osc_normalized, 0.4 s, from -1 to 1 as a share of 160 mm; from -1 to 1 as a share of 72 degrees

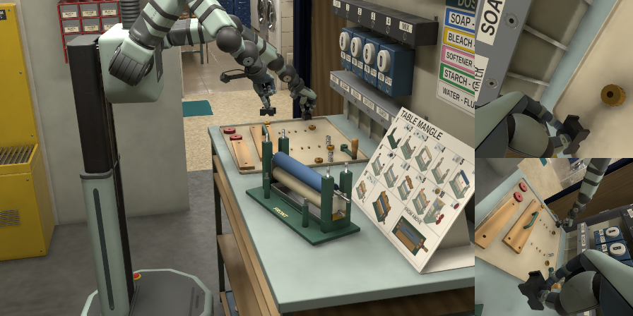R 476 -232 1120, 26 -7 -96, 27 96 1, 1, tips 13 30 104, 14 51 105, 6 37 56, -8 35 50. L 663 320 919, -6 25 -97, -97 -25 -1, 2, tips 13 -28 104, 14 -48 105, 5 -37 58, -8 -34 52. Base. Camera 394 -1854 1605, -1 93 -38, 100 0 -3

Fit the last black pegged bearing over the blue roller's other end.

[0.000, 0.000, 0.000, 0.000, 0.000, 0.000, 1.00, 0.000, 0.000, 0.000, 0.000, 0.000, 0.000, 0.000, 0.000, 0.000, 0.000, 0.000, 0.000, -0.140, -0.087, 0.463, 0.000, -0.001, -0.097, 1.00, 0.005, -0.008, -0.004, 0.004, 0.008, -0.003, 0.000, 0.000, 0.000, 0.000, -0.006, -0.007, 0.000, 0.000, 0.000]
